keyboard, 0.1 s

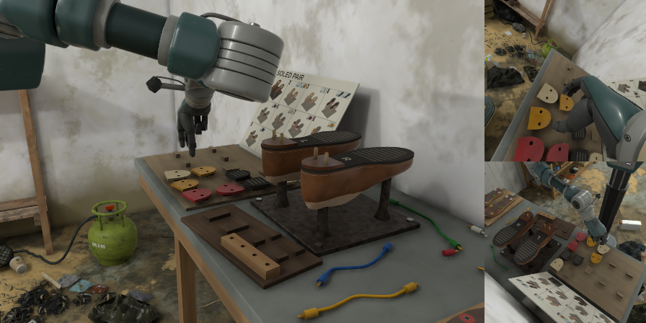R -134 295 995, -1 100 0, -31 0 95, 66, tips 15 6 125, 23 87 126, 6 87 125, -10 40 66, -22 39 60. Base. Camera 1226, 0 32 95, 100 0 0

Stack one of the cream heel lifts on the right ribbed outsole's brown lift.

> a10 f13 w10 x1
